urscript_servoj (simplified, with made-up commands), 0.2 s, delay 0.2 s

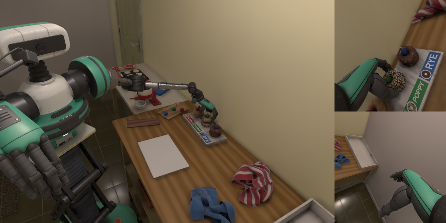R joints -5 132 36 100 117 -71 33, 448 -262 537, 0 0 -100, 100 0 0, 96, tips 15 -12 123, 21 106 124, 4 106 125, -13 107 122, -28 104 102. L joints 3 61 11 64 62 -51 -7, 430 684 82, 0 2 -100, -93 -37 0, 58, tips 15 -11 125, 24 -83 126, 7 -85 126, -10 -42 59, -21 -40 54. Torso joints 373. Base. Camera 785 -367 841, -44 71 -55, 85 53 0
right: servoj([-0.0930, 2.2990, 0.6250, 1.7524, 2.0419, -1.2362, 0.5805])
right: rq_move(0)
right: set_thumb([0.015, -0.012, 0.123])
right: set_index([0.021, 0.106, 0.124])
right: set_middle([0.004, 0.106, 0.125])
right: set_ring([-0.013, 0.107, 0.122])
right: set_little([-0.028, 0.104, 0.102])
left: servoj([0.0501, 1.0716, 0.1902, 1.1215, 1.0837, -0.8880, -0.1265])
left: rq_move(102)
left: set_thumb([0.015, -0.011, 0.125])
left: set_index([0.024, -0.083, 0.126])
left: set_middle([0.007, -0.085, 0.126])
left: set_ring([-0.010, -0.042, 0.059])
left: set_little([-0.021, -0.040, 0.054])
set_torso([0.373])
set_base([0.000, 0.000, 0.0000])

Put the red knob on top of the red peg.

right: servoj([-0.0905, 2.2989, 0.6253, 1.7549, 2.0419, -1.2371, 0.5824])
left: servoj([-0.2403, 1.1219, 0.5094, 1.3266, 1.0211, -1.0151, 0.1025])
left: rq_move(54)
left: set_thumb([0.015, 0.000, 0.125])
left: set_index([0.024, -0.093, 0.126])
left: set_middle([0.007, -0.094, 0.126])
left: set_ring([-0.010, -0.042, 0.061])
left: set_little([-0.021, -0.040, 0.056])
set_base([0.000, 0.000, 0.0001])
